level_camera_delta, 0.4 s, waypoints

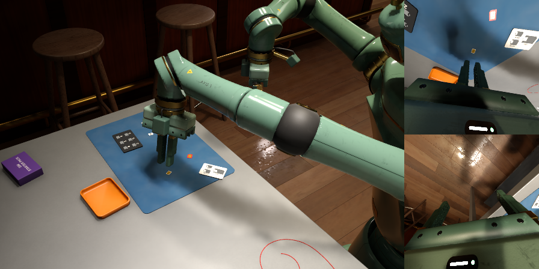R 147 567 905, 0 100 0, -12 0 -99, 110. L -84 592 687, -12 96 -24, 89 -1 -46, 12. Camera 645, 0 60 80, 100 0 0

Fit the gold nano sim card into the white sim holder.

R500500500 L499503502500500501500
